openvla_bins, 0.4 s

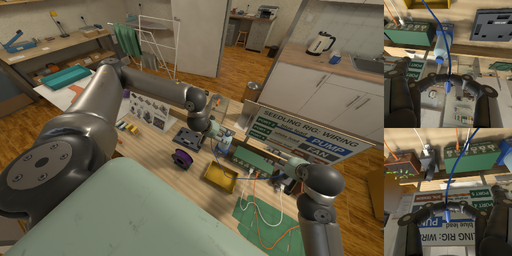R 417 162 546, 35 13 93, -81 -44 37, 1, tips 0 -13 129, 23 87 140, 0 6 132, -23 88 141. L 113 20 649, 40 19 90, -80 -40 44, 0, tips 0 12 129, 23 -78 145, 0 -6 131, -23 -78 145. Base. Camera 836, 0 -63 -78

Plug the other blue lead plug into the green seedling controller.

128 129 127 128 128 128 0 128 128 128 128 128 128 128 128 128 128 128 128 128 129 127 128 128 128 1 128 128 128 128 128 128 128 128 128 128 128 128 129 131 128
